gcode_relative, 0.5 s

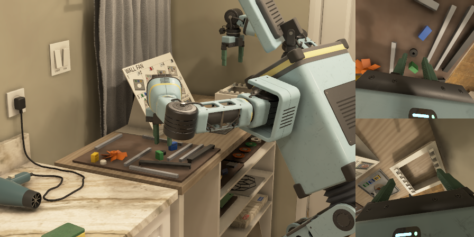R 659 -314 214, 0 0 -100, 0 -100 0, 110. L 394 405 59, -1 -1 -100, -94 -34 1, 39. Base. Camera -960 1743 706, 66 -69 -28, -72 -69 0

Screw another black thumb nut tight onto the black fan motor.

T2 G91 G1 X1.9 Y-0.8 Z-10.1 A0.7 B0.0 C0.1 S38.6
